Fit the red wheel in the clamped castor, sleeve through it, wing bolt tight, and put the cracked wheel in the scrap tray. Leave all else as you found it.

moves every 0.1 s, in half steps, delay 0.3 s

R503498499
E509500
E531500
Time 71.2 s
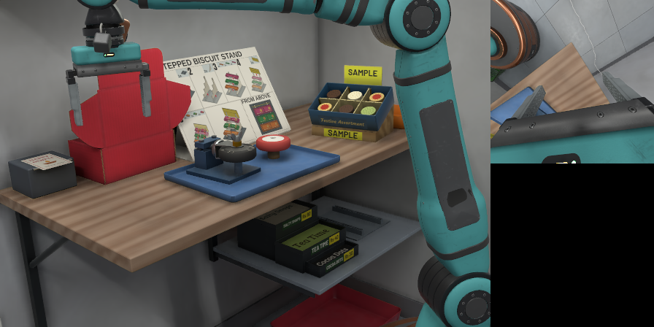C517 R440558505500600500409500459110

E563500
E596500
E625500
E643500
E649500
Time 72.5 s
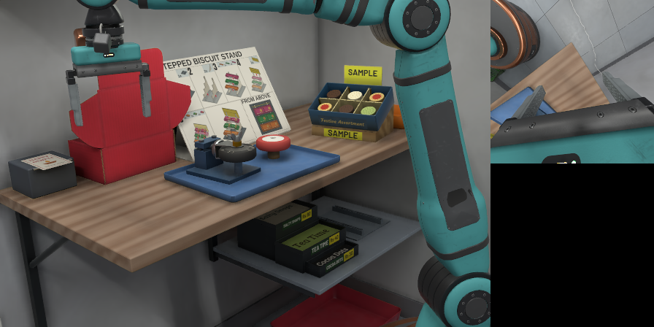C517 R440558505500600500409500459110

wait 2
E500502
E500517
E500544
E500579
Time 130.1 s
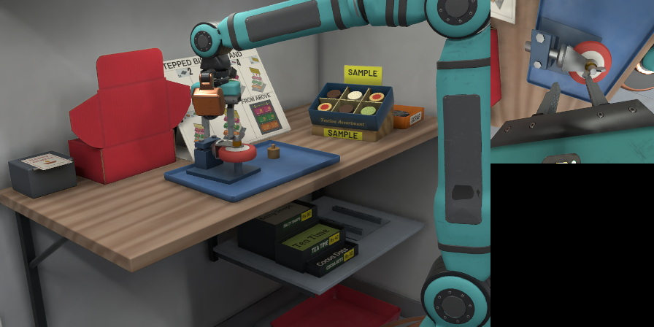C517 R481591597500600500599499485049

R533496516502476500500
R536498497502476500500
R536498480500476500500
R529498463500478500500
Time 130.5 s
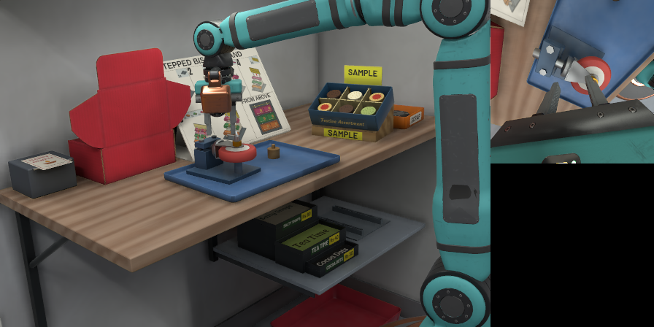C517 R484591603500600500600500500048

R522496453500478500500
R508498449500476500500
R498496455500478500500
R504498478500484500500
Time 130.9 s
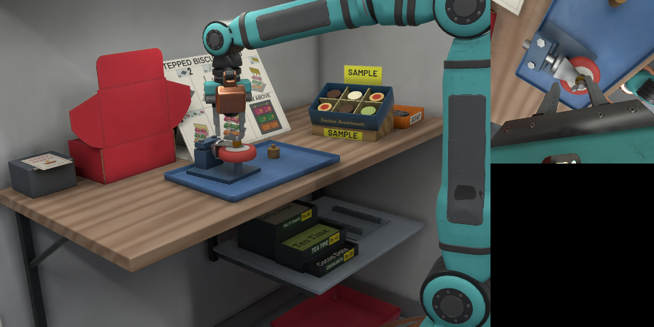C517 R489591599500600500599500512048

R518498504
R525502525
R523506533
R512506524
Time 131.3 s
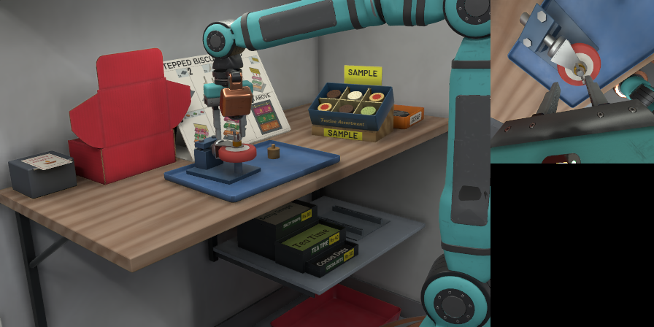C517 R489591593500600500597500525049

hold
R504498501
hold
hold
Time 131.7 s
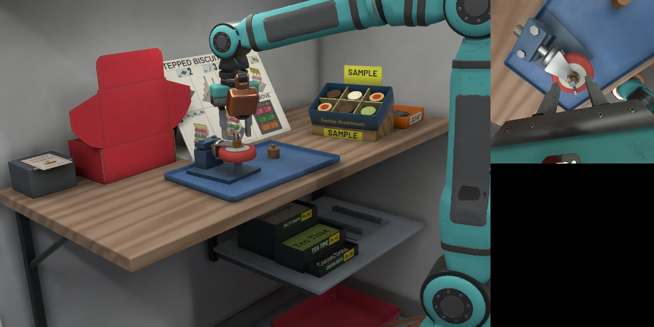C517 R492593598500600500597500525049

R502498499500500500482
hold
hold
hold
R502498499500500500470
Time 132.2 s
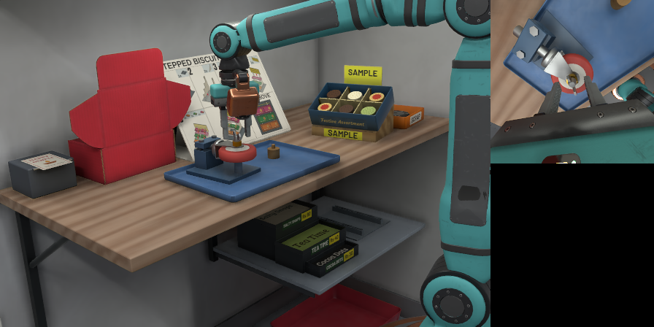C517 R493593598500600500597500525031

hold
hold
hold
R502496499500508500500
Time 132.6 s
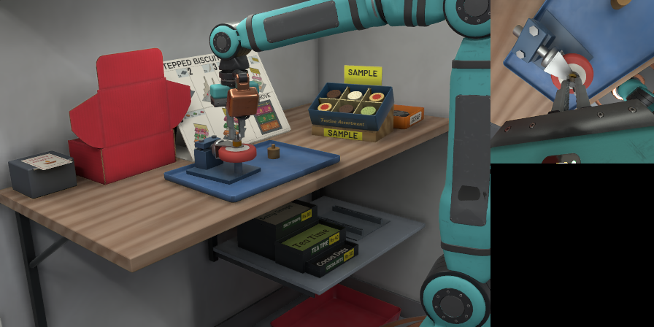C517 R493593598500600500597500525012

R502496499500544500500
R502496499500584500500
R502496498500614500500
R502496500500622500500
R502496500500626500500
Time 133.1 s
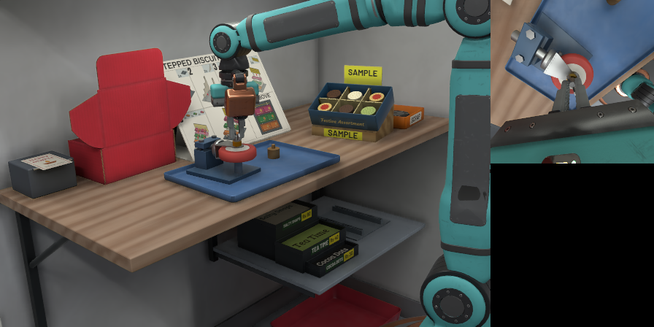C517 R493593598500600500599500511012

R502496499500626500500
R502498499501628502500
R501498499501628501500
R501498498502628501500
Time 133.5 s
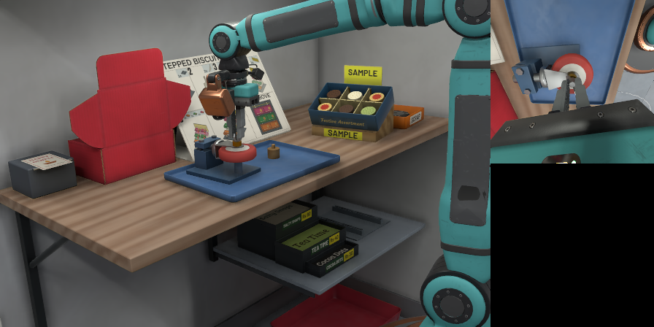C517 R493593598501600500580499440012

R503498499500626500500
R502498499500610500500
R502498500500590500500
R502498500500558500500
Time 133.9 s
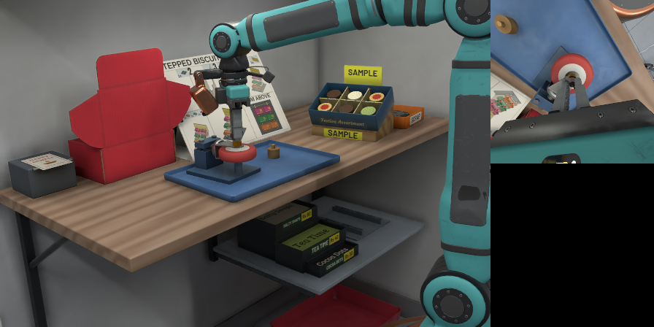C517 R493593598500600500517500402012

hold
hold
hold
R502498499500512500537
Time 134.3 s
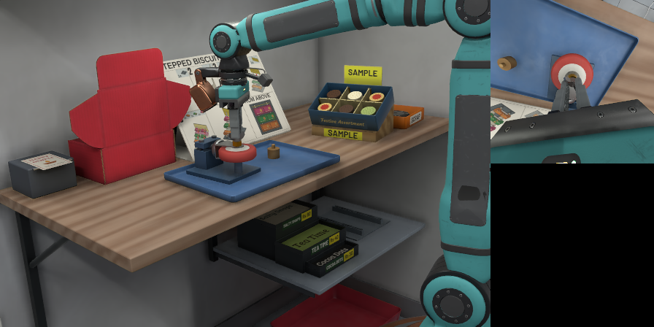C517 R493593597500600500474500404014

hold
hold
hold
R502496499501504502540
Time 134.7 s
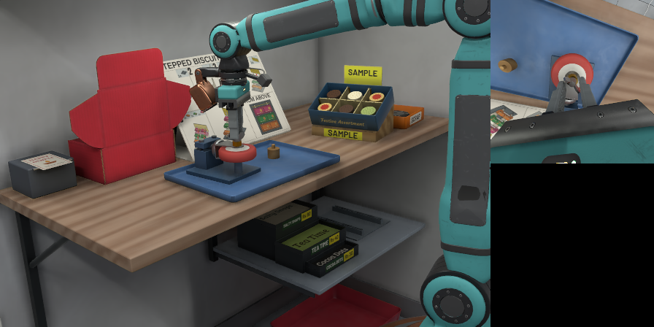C517 R493593598500600499470500405048

R502482499501502502540
R504464499500500500538
R504434499
R504416499
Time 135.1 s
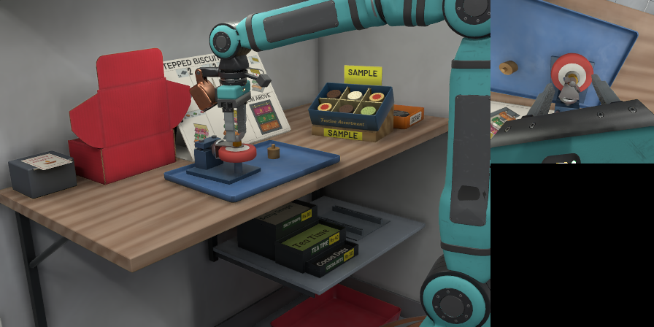C517 R492592598500600500467500405083

R502408499
R502416499
R502434499
R504454499
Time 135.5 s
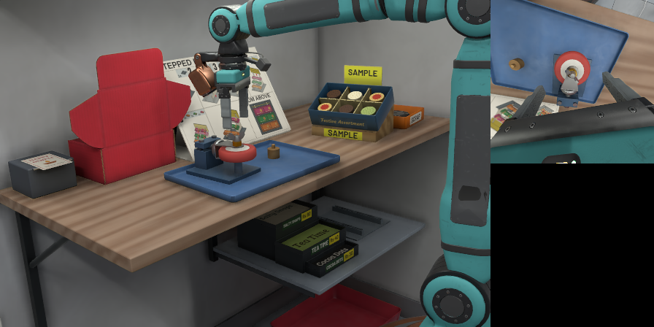C517 R493581598500600500468500405110

R503474497
hold
R502496499
hold
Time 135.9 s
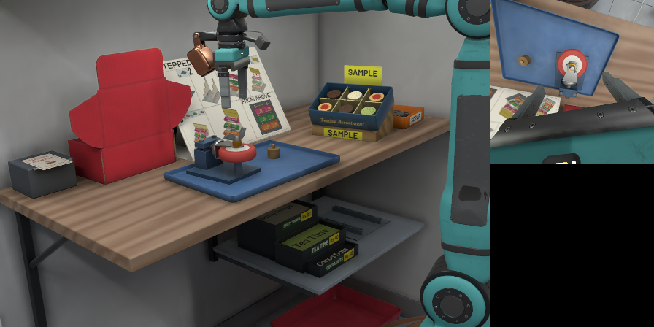C517 R493571598500600500468500405110

hold
hold
hold
hold
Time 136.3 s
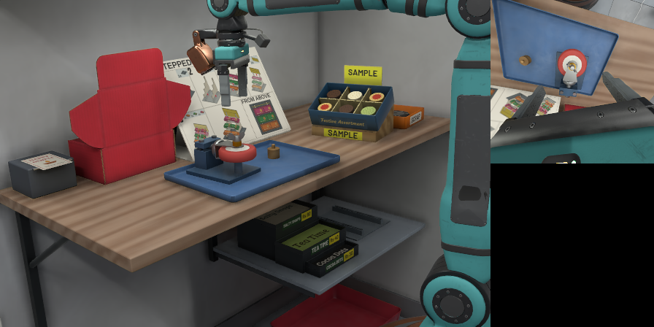C517 R493570598500600499468500405110

hold
hold
hold
hold
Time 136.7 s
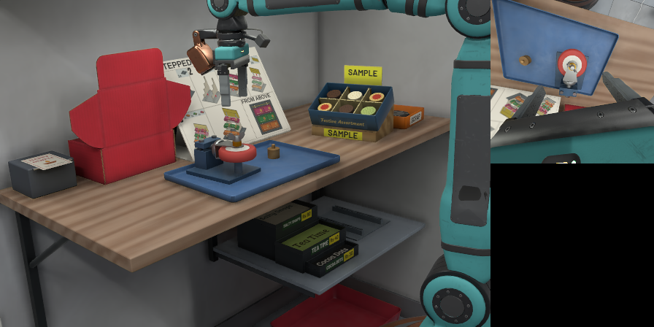C517 R493570598500600499468500405110

done
